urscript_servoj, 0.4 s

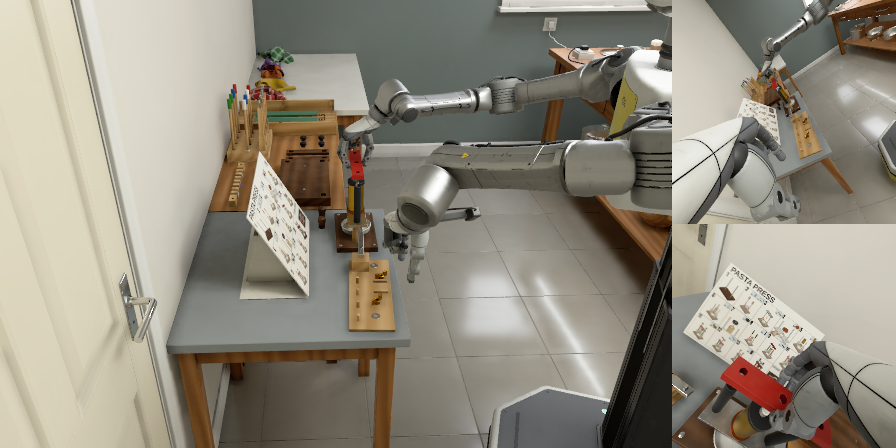R joints 52 43 -49 83 50 -59 26, 791 -228 260, 1 0 -100, 94 34 1, 31, tips 15 27 134, 26 73 136, 7 74 135, -11 46 60. L joints 87 104 -98 119 127 -42 -47, 500 426 373, 0 -1 -100, -50 86 0, 34, tips 13 -16 134, 16 -86 136, 7 -47 80, -11 -43 71. Torso joints 854. Base. Camera 344 1339 1007, 27 -82 -51, -95 -31 0
servoj([0.9154, 0.7465, -0.8528, 1.4474, 0.8753, -1.0250, 0.4600]) # right
rq_move(180) # right
set_thumb([0.015, 0.027, 0.134]) # right
set_index([0.026, 0.073, 0.136]) # right
set_middle([0.007, 0.074, 0.135]) # right
set_ring([-0.011, 0.046, 0.060]) # right
servoj([1.5111, 1.8131, -1.7049, 2.0769, 2.2239, -0.7282, -0.8166]) # left
rq_move(171) # left
set_thumb([0.013, -0.016, 0.134]) # left
set_index([0.016, -0.086, 0.136]) # left
set_middle([0.007, -0.047, 0.080]) # left
set_ring([-0.011, -0.043, 0.071]) # left
set_torso([0.854])
set_base([0.000, 0.000, 0.0000])

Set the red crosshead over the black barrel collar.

servoj([0.8967, 0.7323, -0.8593, 1.4275, 0.8591, -0.9994, 0.4544]) # right
rq_move(216) # right
set_thumb([0.016, 0.050, 0.127]) # right
set_index([0.024, 0.062, 0.133]) # right
set_middle([0.006, 0.063, 0.131]) # right
set_ring([-0.011, 0.045, 0.061]) # right
servoj([1.5113, 1.8138, -1.7049, 2.0778, 2.2233, -0.7278, -0.8162]) # left
set_thumb([0.012, -0.015, 0.134]) # left
set_index([0.016, -0.085, 0.135]) # left
set_ring([-0.011, -0.043, 0.072]) # left
set_base([0.000, 0.000, -0.0002])
